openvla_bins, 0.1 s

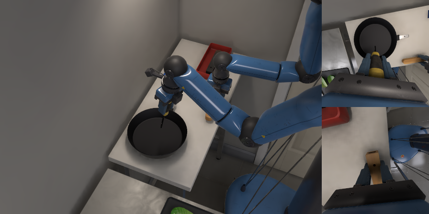R 243 -35 1660, 1 64 77, 91 30 -27, 30. L 18 1 1379, -13 56 82, 70 -54 48, 30. Camera 1279, -2 -64 -77

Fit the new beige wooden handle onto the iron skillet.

127 120 118 128 129 129 54 128 128 128 128 128 128 54
